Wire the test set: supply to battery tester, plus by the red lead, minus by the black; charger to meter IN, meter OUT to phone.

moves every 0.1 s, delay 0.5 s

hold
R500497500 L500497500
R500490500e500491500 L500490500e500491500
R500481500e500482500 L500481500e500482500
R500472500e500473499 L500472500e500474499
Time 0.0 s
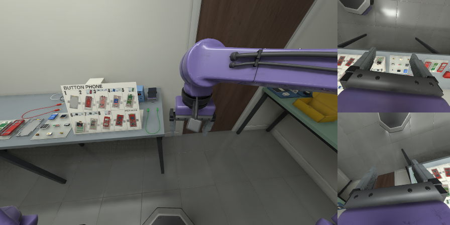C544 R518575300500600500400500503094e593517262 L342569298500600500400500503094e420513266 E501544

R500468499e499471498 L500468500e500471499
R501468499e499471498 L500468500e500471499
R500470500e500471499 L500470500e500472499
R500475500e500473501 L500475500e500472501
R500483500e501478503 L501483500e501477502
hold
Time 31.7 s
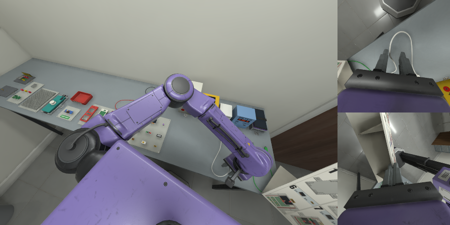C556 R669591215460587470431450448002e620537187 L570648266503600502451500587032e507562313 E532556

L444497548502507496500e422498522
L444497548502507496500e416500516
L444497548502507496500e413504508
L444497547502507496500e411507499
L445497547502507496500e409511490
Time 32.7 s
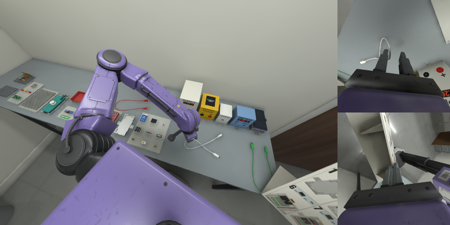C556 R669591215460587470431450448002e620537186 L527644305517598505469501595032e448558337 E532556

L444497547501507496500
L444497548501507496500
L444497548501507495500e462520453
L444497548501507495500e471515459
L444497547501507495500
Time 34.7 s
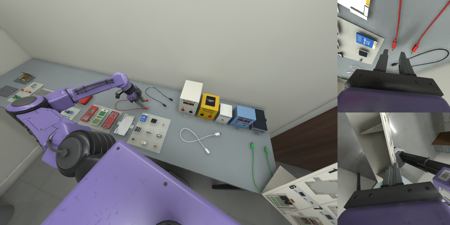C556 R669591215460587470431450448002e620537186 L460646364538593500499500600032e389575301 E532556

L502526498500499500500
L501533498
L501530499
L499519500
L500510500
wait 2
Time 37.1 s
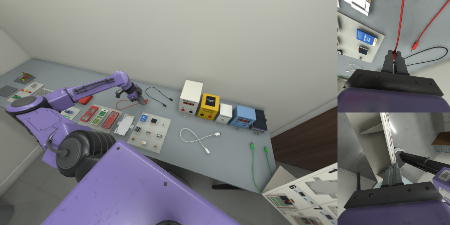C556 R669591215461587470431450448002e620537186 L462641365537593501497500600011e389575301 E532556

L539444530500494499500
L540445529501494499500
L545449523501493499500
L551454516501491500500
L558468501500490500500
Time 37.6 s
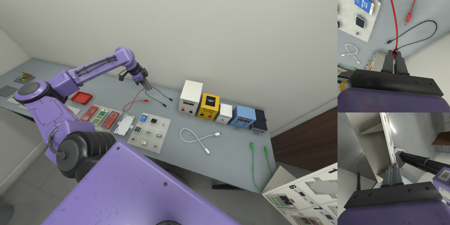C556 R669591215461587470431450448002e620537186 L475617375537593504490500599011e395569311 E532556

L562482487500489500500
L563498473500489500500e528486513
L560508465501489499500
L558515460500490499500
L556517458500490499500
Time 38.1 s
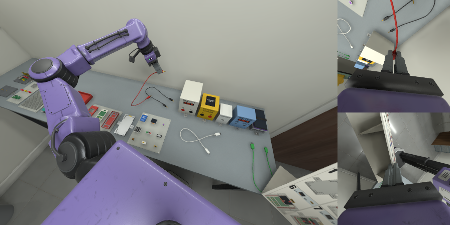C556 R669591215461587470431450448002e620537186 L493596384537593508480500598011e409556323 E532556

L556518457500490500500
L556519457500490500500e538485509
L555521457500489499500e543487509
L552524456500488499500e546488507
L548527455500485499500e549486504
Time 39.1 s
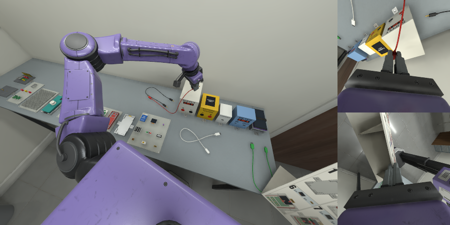C556 R669591215460587470431450448002e620537186 L540605355532593519450500587011e438543332 E532556

L515544457500474500500e558498486
L514544458500474500500
L514546460500474500500
L515547466500476499500
L515546485500482499500e544524487
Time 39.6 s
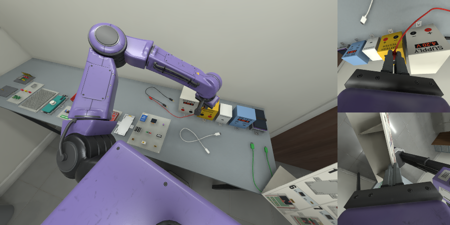C556 R669591215460587470431450448002e620537186 L553619338526593527429499570011e460538331 E532556

L514541506500488499500e528530496
L511530521
L508518524
L505507518
L502502509
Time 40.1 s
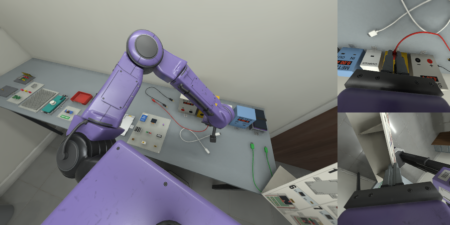C556 R669591215460587470431450448002e620537187 L560639320513593535407499538011e485539323 E532556

hold
hold
hold
hold
L502499509
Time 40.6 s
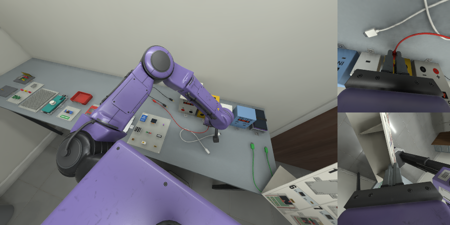C556 R669591215460587470431450448002e620537186 L564649326511593536405500531011e492548322 E532556

L505499516
L506499518
L504500514
L503500510
L502500508
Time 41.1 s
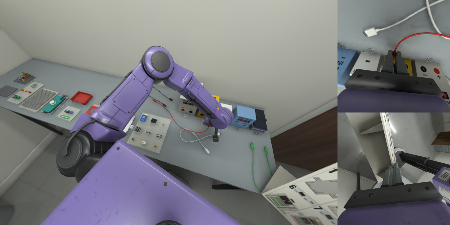C556 R669591215460587470431450448002e620537186 L564649326511593536405500531011e492548323 E532556

L502499507
L502500509e498505503
hold
hold
hold
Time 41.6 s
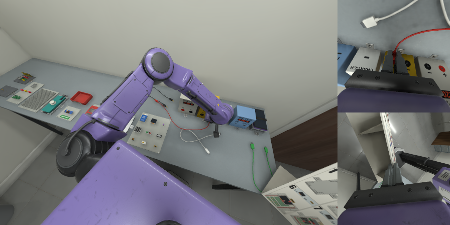C556 R669591215460587470431450448002e620537186 L566649332511593536405500531011e492550323 E532556

hold
L501500504501500499500
L502500507
L503500509
L504500511502500499500
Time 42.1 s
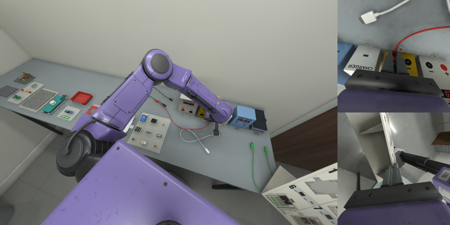C556 R669591215460587470431450448002e620537187 L567649334511593536405500531011e492551324 E532556

L504500513
L505501514
L504500512
hold
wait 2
L502500505
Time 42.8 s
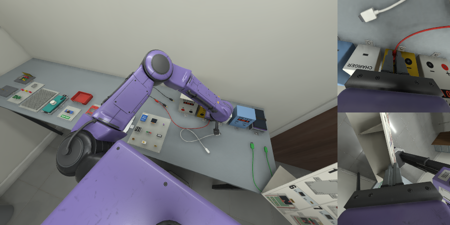C556 R669591215460587470431450448002e620537187 L567649336512593536405500531011e492552325 E532556

L500500500501500500500
L500500499
hold
L500500499
hold
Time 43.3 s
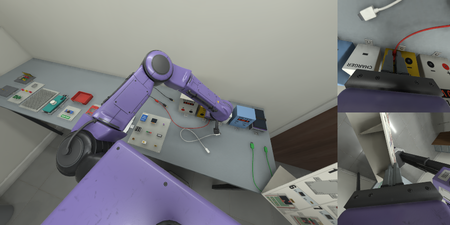C556 R669591215460587470431450448002e620537187 L568650337511593536405500531011e492552325 E532556

hold
hold
L500500499500500500521
L500498499
L498486495e494494502
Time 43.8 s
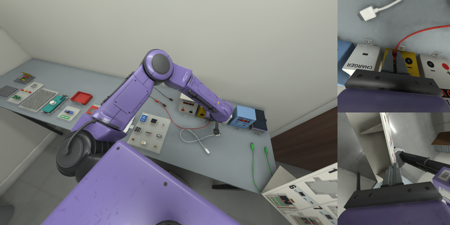C556 R669591215460587470431450448002e620537186 L567649335511593536405499531011e492551324 E532556

L493473491500499500500
L478463489499494499500
L462460490499489500500
L446465494500483500500e465459500
L437472498500479500500e461462500
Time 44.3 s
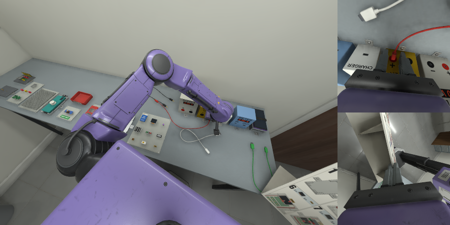C556 R669591215460587470431450448002e620537186 L567649335511592537405499531032e492551324 E532556

L431478501500476500500e458466499
L430480503499475500500e456469497
L430482504499474501500e455472496
L431483507499475501500e455476495
L433488514500475501500e455483496
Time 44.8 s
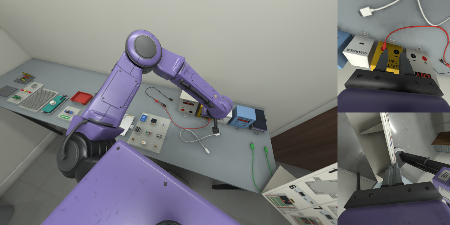C556 R669591215460587470431450448002e620537187 L555635332507592537402500519032e484539324 E532556

L436494522500475501500e456489498
L441501532500475501500e460498501
L445507541500475501500e466504504
L449513548500476501500e470510507
L453516552500478500500e475514509
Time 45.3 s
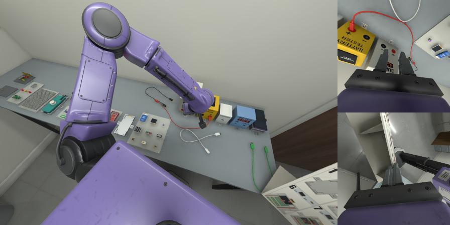C556 R669591215460587470431450448002e620537187 L528627334495593537401501485032e466527323 E532556

L456518554500479500500e479517510
L456519555500479500500e483518510
L457519555500479501500e487520510
L458520553500479501500e491521510
L463523547500482501500e496522511
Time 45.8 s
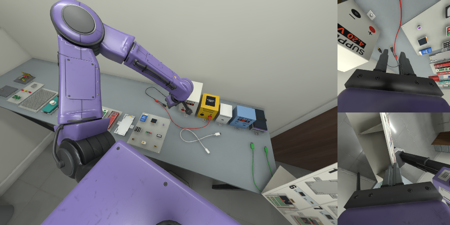C556 R669591215460587470431450448002e620537186 L505629349483593533412501453032e450526324 E532556

L470527538501485500500e500521511
L480526525e503518509
L489523513501495500500e504514507
L495515505
L499509501
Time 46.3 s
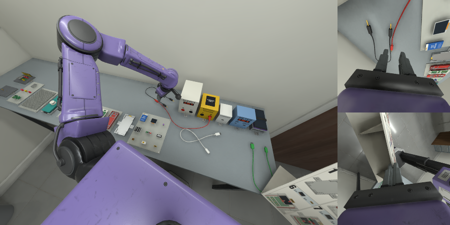C556 R669591215460587470431450448002e620537186 L489636371474593526429500429032e443533328 E532556

L500504500
L500502500
hold
hold
hold
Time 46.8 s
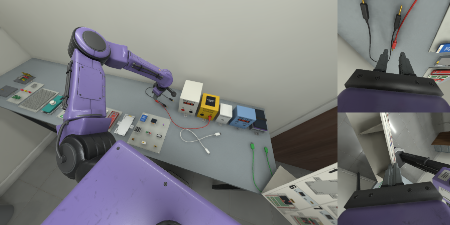C556 R669591215460587470431450448002e620537186 L482645379471593523438500422032e443540332 E532556

L498513501500503500488
L497525503500505500500
L496531503500506500500
L497527503
L498517501e501511504
L499509499
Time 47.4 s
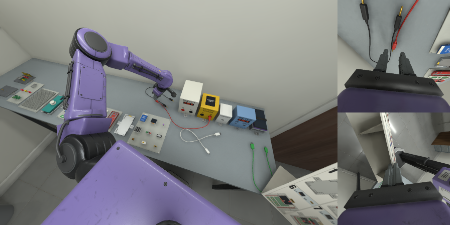C556 R669591215460587470431450448002e620537186 L482646379471593524438500422032e444541332 E532556

L497503495
L494500492
L491500491
L491500491
L493502494
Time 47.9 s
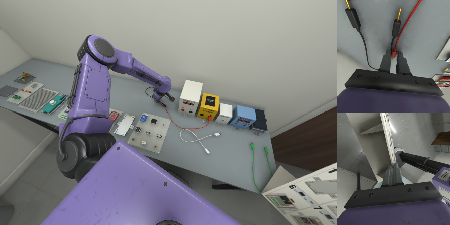C556 R669591215460587470431450448002e620537186 L481656380472593525433500425020e446546334 E532556

L497503497
hold
hold
hold
L500500500500500500480
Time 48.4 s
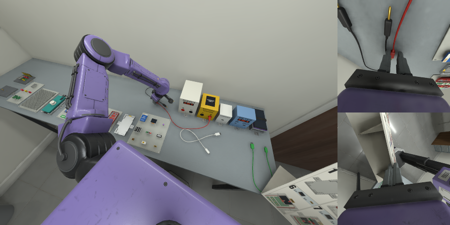C556 R669591215460587470431450448002e620537186 L478657377472593525433500426020e444546334 E532556

hold
hold
hold
hold
hold
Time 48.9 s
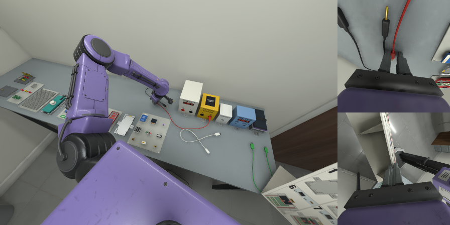C556 R669591215460587470431450448002e620537186 L478658377472593525433500425019e443546334 E532556

L499485500
L500468499e486484492
L504450497500502500500e483475487
L511441493500505500500e482472484
L523442487499511500500
L535448480499517500500
L543460475499521501500e507478489
L546470471500524501500e510483492
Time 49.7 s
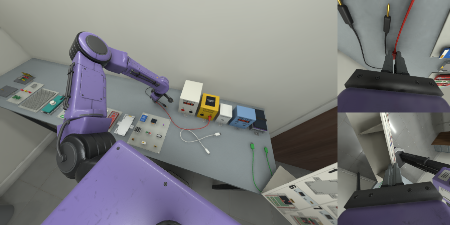C556 R669592215460587470431450448002e620537186 L478652377472593525433500426011e442544333 E532556

L543482468500524500500e510489495
L539490467500525500500e509492497
L533499466499525499500e507497500
L528505465499525500500e507500501
L524512464500525500500e506502503
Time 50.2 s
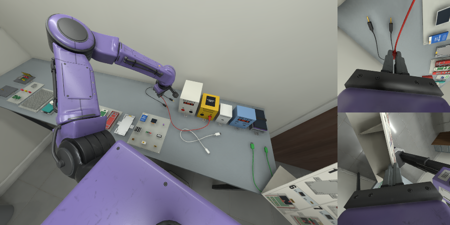C556 R669591215460587470431450448002e620537186 L490631370478593530420500440011e438532327 E532556

L522516462500525500500
L520519462500525499500
L520519462499525499500
L519520462499525499500e512509506
L519520463500525500500e514510507
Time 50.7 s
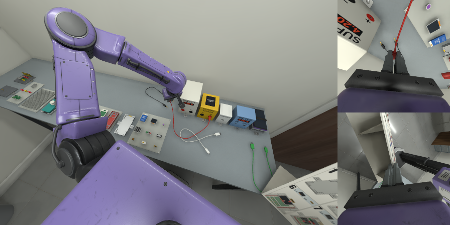C556 R669591215460587470431450448002e620537186 L505628356489593536404500471011e442529326 E532556

L520523467500525500500
L521526476500523500500
L520529497499516499500
L517529517499509499500
L512522528
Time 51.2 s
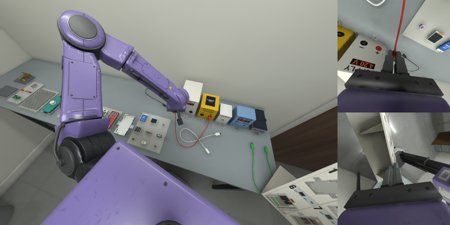C556 R669591215460587470431450448002e620537186 L513636341502593537400500506011e447531328 E532556

L508513527
L505505518
Le499505502
L500500503501500500500
hold
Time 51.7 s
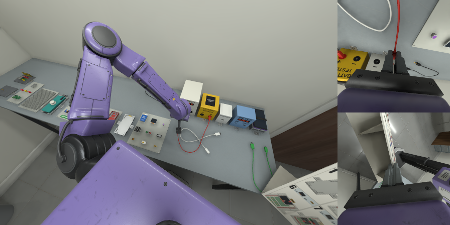C556 R669591215460587470431450448002e620537187 L521647337511593535405500531011e454538331 E532556

L499500501
hold
hold
hold
L501499504
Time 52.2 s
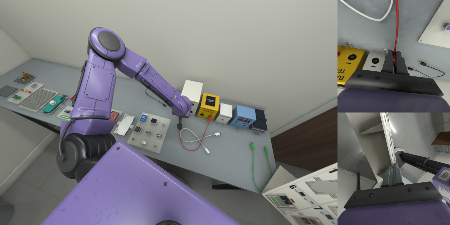C556 R669591215460587470431450448002e620537187 L523649343512593535405500531011e455541333 E532556

L503499508
L503499510
L503500509
L502500508
L502500508501500500500
L502500507
L502500507
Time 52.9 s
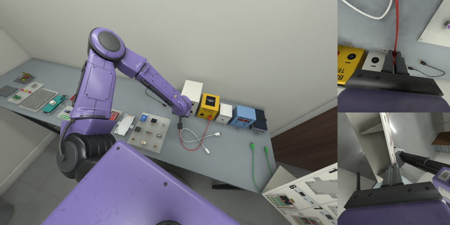C556 R669591215460587470431450448002e620537187 L523649343512593536405500531011e455541333 E532556

L502500506
hold
hold
L501500504
hold
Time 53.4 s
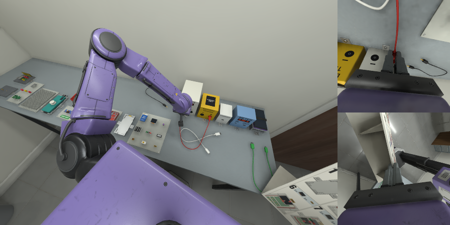C556 R669591215460587470431450448002e620537187 L524649347511593536405500531011e456542333 E532556

hold
L502500505
L503500508501501499500
L503500510
L504500512502500499500
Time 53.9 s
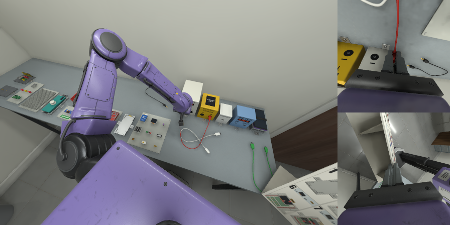C556 R669591215460587470431450448002e620537187 L525649348511593536405500531011e456542333 E532556

L505500514
L505500516503500499500
L505500516
hold
hold
hold
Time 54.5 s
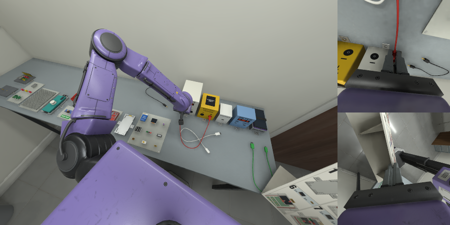C556 R669591215460587470431450448002e620537187 L525649349512593535405500531011e456542334 E532556

hold
L502500505502500499500
L500500499e498499500
L499500498e498499500
L500499498501500500500e498501501
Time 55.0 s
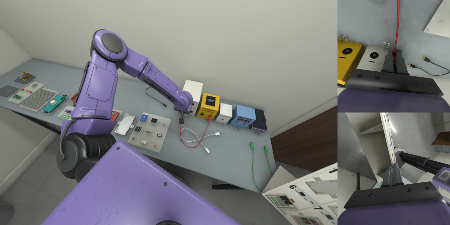C556 R669591215460587470431450447002e620537188 L526649351512593535405500531011e457542334 E532556

L500499498e499501501
Le500500500
hold
hold
hold
L500500499500501499510
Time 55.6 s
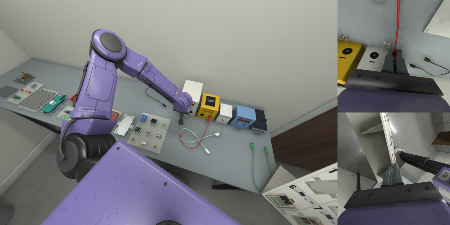C556 R669591215460587470431450448002e620537186 L525649349512592537405500531011e456542333 E532556

L499498499
L497486495
L495474490500501500500
L488467482500507500500
L481468476499513501511e463483490
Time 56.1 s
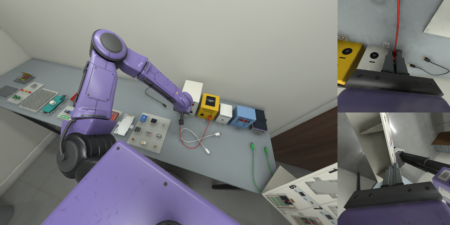C556 R669591215460587470431450448002e620537186 L525649349511592537405500531011e456542333 E532556

L476477475499519501500e453493492
L474487478499522501500e451501493
L476495485499524500500
L479498492499524500500
L485499500500524500500
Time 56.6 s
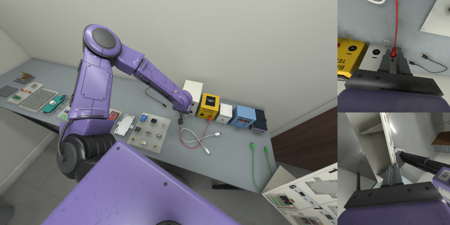C556 R669591215460587470431450448002e620537186 L524643347513592536406500533021e452538331 E532556

L488499507500524500500
L492500515500524500500
L494500522500524500500
L496502526500525500500
L496502528500525500500
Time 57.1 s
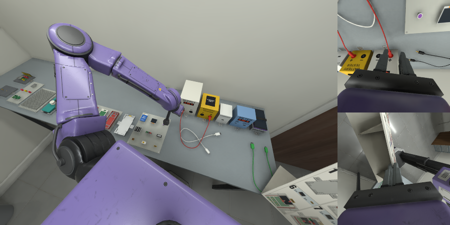C556 R669591215460587470431450448002e620537186 L514637339523593530420500560032e433538329 E532556

L497502528500525500500e489516501
L497501528501524500500
L497501528501525500500
L496501528501525500500
L496501528500525500500
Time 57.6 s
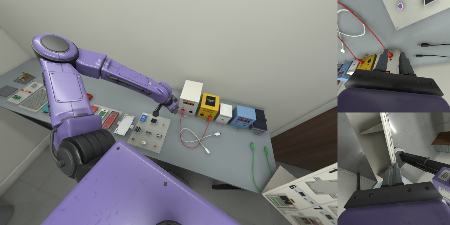C556 R669591215460587470431450448002e620537187 L511637345531593521444500583032e422542326 E532556

L496501528500524500500
L496502528500524500500
L496502527501525500500
L496502527501525500500
L496501527500525500500
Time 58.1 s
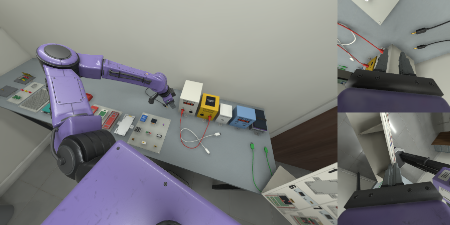C556 R669592215460587470431450448002e620537186 L510638356536593509476500597032e419549327 E532556

L496501528500525500500
L496501528500524500500
L495501528500524499500
L495503527500524499500
L495508524501522499500
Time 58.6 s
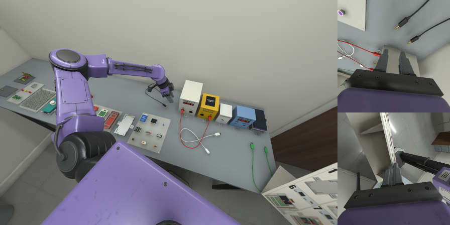C556 R669592215460587470431450448002e620537186 L508638366537593497507500600032e422554330 E532556

L496515521501519500500
L497519514501513500500
L499519508
L499515503
L500509501
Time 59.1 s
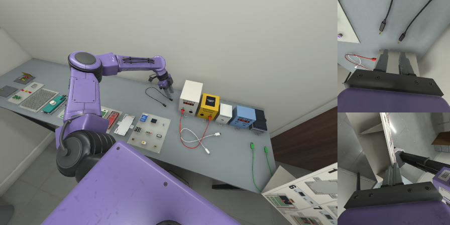C556 R669592215460587470431450448002e620537186 L507639379533593483543501590032e431558334 E532556

L499505501500500500500
hold
hold
hold
hold
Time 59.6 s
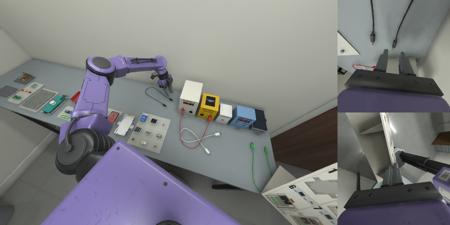C556 R669592215460587470431450448002e620537186 L506646384530593478559500581032e439563337 E532556

L501513498500502500500
L502526498500504500500e508516502
L502533498500504500500
L502530499
L500520500
